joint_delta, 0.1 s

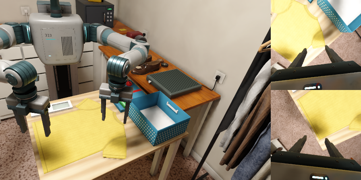R joints 96 23 -87 74 -87 97 -102, 715 -140 179, 0 0 -100, 46 89 0, 83. L joints 95 23 -83 65 90 -101 16, 745 172 196, -1 0 -100, 46 89 0, 83. Torso joints 622. Base. Camera 1313 -32 765, -74 37 -56, 37 92 12

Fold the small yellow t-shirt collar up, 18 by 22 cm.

R486485493466490485594491 L483492495467483518357491 B500500500
